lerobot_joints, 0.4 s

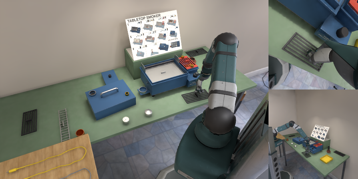R joints 72 56 87 36 -26, 219 -481 50, -42 43 -80, 56 -57 -60, 0, tips 46 63 108, 20 47 121, 5 41 112. Torso joints 650. Base. Camera 76 519 960, 43 -58 -69, -82 -57 -3
{"j1.pos": 71.5, "j2.pos": 56.5, "j3.pos": 87.4, "j4.pos": 36.0, "j5.pos": -26.1, "grip.pos": 0, "thumb_x.pos": 46.3, "thumb_y.pos": 63.2, "thumb_z.pos": 108.4, "index_x.pos": 20.1, "index_y.pos": 47.2, "index_z.pos": 121.4, "middle_x.pos": 5.3, "middle_y.pos": 41.2, "middle_z.pos": 111.7, "t1.pos": 649.6, "forward.pos": 0.0, "left.pos": 0.0, "turn_left.pos": 0.0}

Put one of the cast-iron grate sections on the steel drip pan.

{"j1.pos": 71.4, "j2.pos": 60.3, "j3.pos": 85.5, "j4.pos": 34.1, "j5.pos": -26.4, "grip.pos": 0, "thumb_x.pos": 46.1, "thumb_y.pos": 62.9, "thumb_z.pos": 108.9, "index_x.pos": 20.1, "index_y.pos": 46.6, "index_z.pos": 120.9, "middle_x.pos": 5.3, "middle_y.pos": 41.1, "middle_z.pos": 111.7, "t1.pos": 649.6, "forward.pos": -0.1, "left.pos": 0.0, "turn_left.pos": 0.0}
